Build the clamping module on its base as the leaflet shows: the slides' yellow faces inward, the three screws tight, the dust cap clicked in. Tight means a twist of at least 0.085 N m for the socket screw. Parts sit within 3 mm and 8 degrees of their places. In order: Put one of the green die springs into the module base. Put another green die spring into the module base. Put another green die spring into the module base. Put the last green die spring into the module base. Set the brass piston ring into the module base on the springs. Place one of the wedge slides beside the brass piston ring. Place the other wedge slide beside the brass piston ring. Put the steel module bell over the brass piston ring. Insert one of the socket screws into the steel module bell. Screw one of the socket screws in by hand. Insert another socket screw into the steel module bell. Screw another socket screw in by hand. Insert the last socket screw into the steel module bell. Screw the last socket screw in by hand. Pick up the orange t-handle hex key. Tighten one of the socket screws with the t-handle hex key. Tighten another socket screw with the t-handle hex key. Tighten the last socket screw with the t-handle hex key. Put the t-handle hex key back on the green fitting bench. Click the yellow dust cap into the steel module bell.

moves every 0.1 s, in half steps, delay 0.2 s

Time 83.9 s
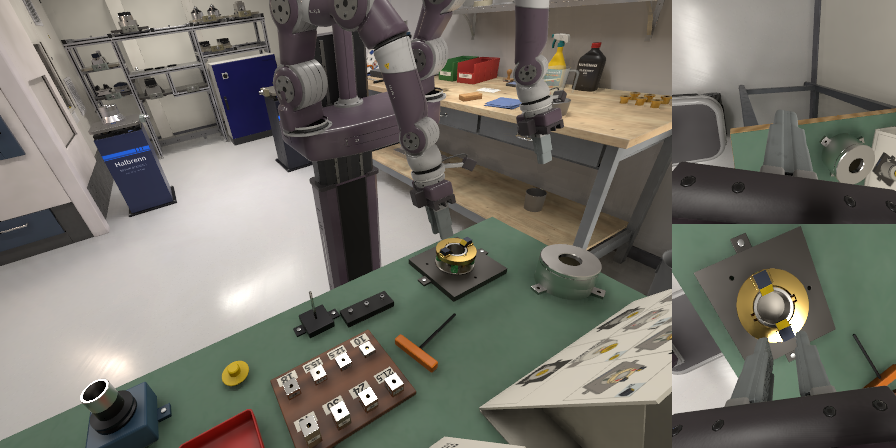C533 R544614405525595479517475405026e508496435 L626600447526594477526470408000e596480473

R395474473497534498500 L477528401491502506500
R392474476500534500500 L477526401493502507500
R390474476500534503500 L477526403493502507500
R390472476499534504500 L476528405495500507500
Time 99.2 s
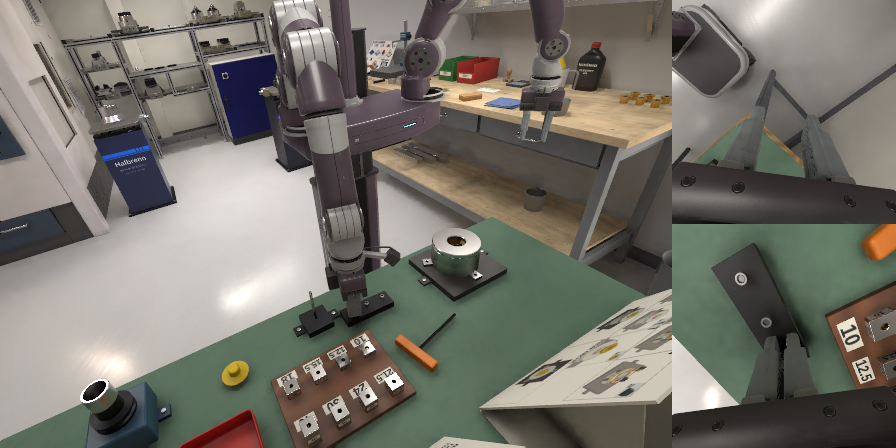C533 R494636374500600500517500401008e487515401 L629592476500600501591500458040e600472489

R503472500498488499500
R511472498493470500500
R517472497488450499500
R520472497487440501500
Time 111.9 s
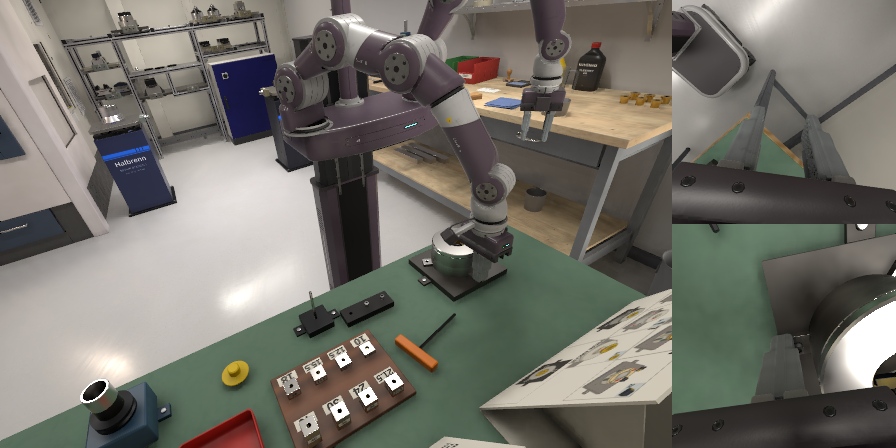C533 R564636388500600499454501589000e529524417 L629592476500600501591500458040e600472489

R522498503
R535498517
R521498519
R497500515
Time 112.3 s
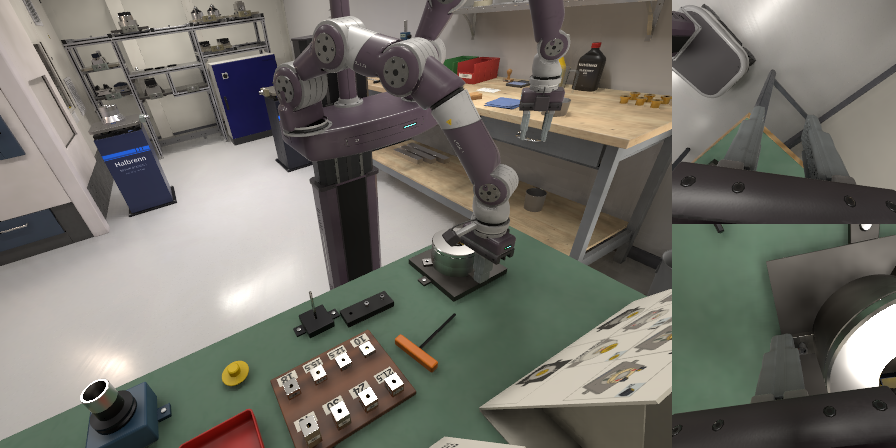C533 R568636390499600500454500589000e531526418 L629592476500600501591500458040e600472489

R482498505
R473498496
R466498493
R467498491
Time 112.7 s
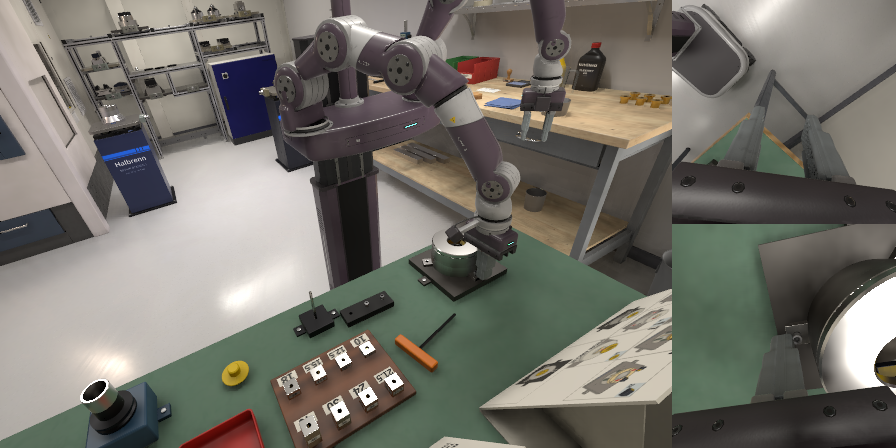C533 R566636389500600499454501589000e531525418 L629592476500600501591500458040e600472489

R480498491
R497498493
R522498503
R536498515
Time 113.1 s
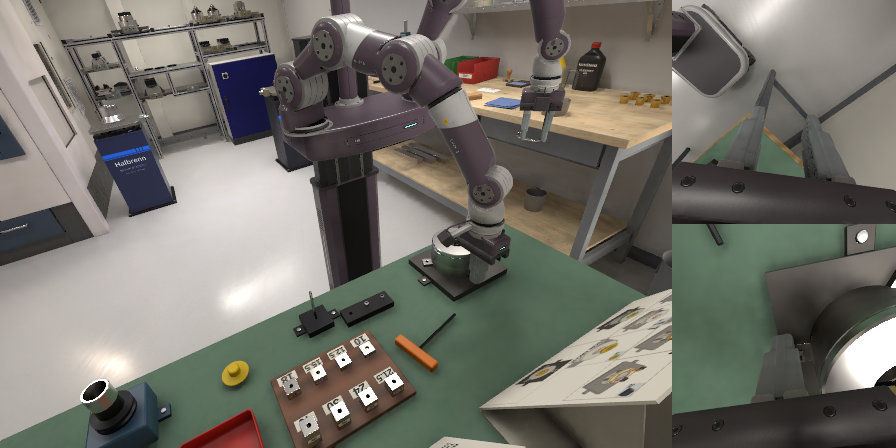C533 R564636387500600500454500589000e529525416 L629591476500600500591500458040e600472489

R522498521
R499498516
R482498505
R471498497
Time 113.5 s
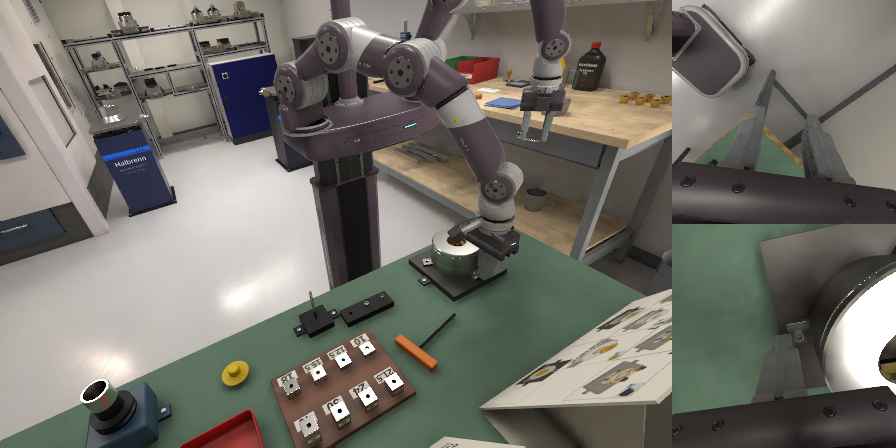C533 R568636390500600499454501589000e532526419 L629592476500600501591500458040e600472489

R466498493
R467498491
R480498491
R499498492
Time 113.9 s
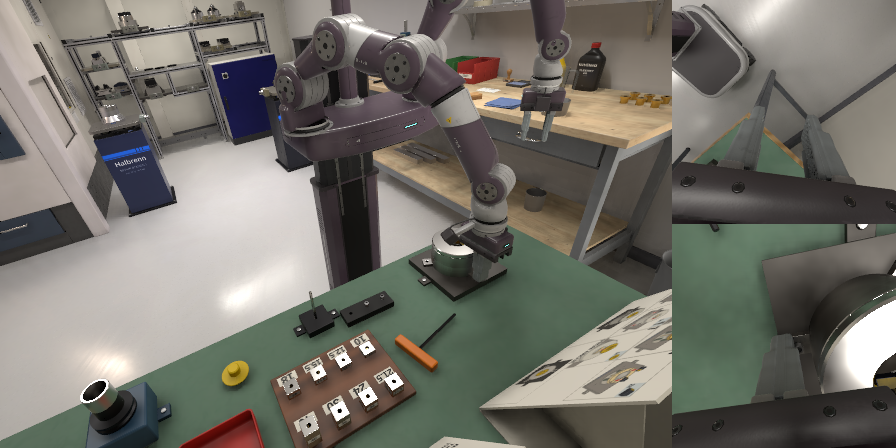C533 R564636388500600499454501589000e529524417 L629592476500600501591500458040e600472489

R522498503
R535498517
R522498521
R499498516
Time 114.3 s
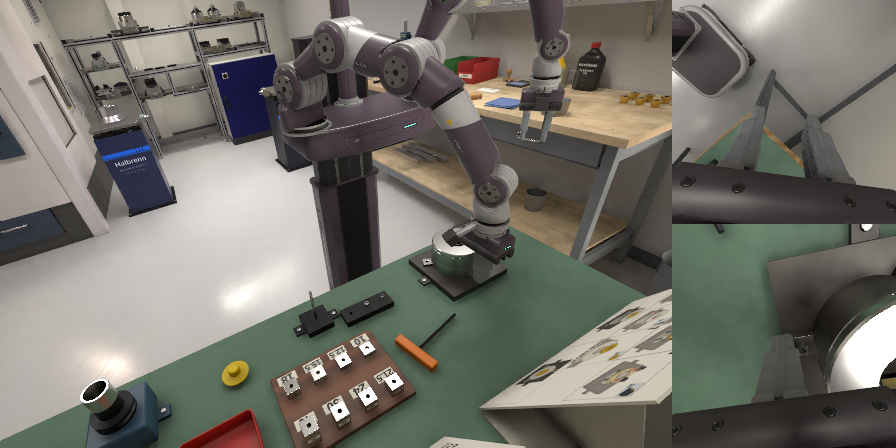C533 R568636389500600500454500589000e531526418 L629592476500600501591500458040e600472489

R482498505
R471498497
R466498493
R467498491
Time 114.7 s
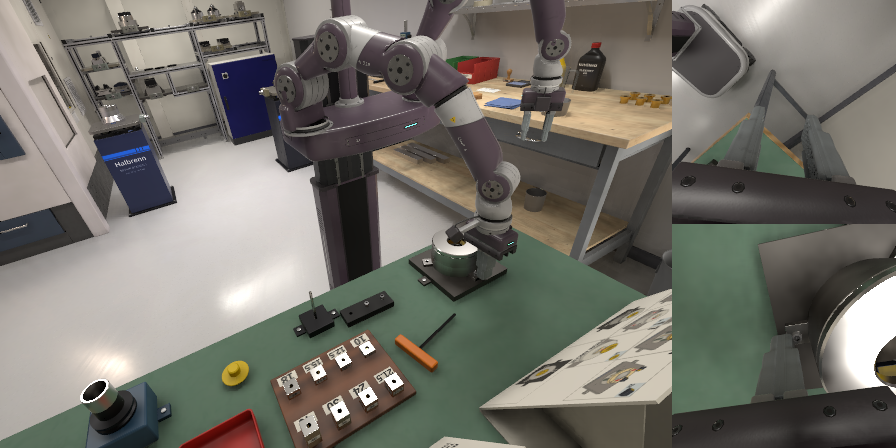C533 R566636389501600499454501589000e531525418 L629592476500600501591500458040e600472489

R480498491
R497498493
R522498503
R535498517
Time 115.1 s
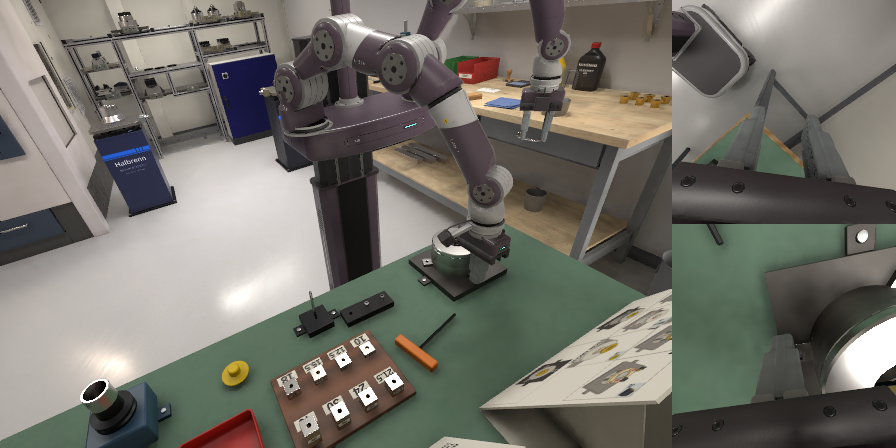C533 R564636387500600500454500589000e529525416 L629591476500600500591500458040e600472489

R521498519
R499498516
R484498506
R473498496
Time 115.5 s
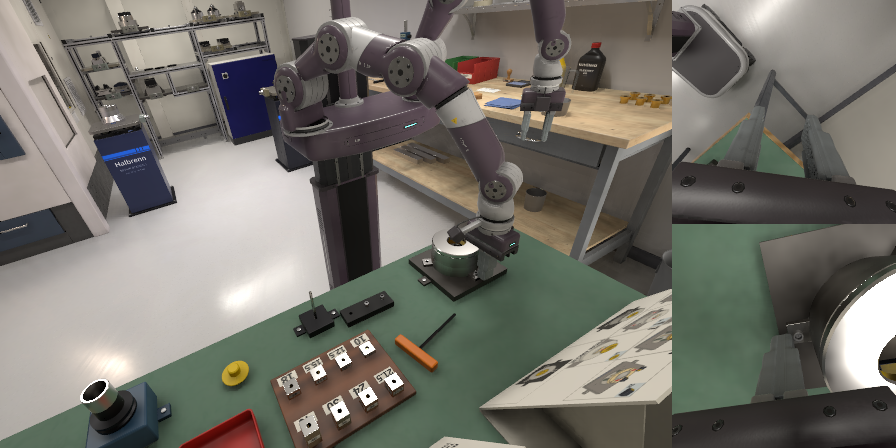C533 R568636390500600499454501589000e532526419 L629592476500600501591500458040e600472489

R464498492
R467498491
R480498491
R499498492
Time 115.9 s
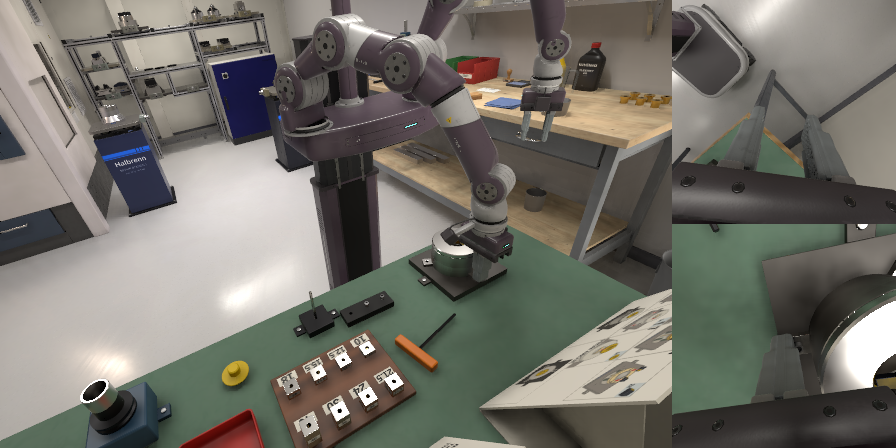C533 R563636388500600499454501589000e529524417 L629592476500600501591500458040e600472489

R522498503
R535498517
R524498514
hold
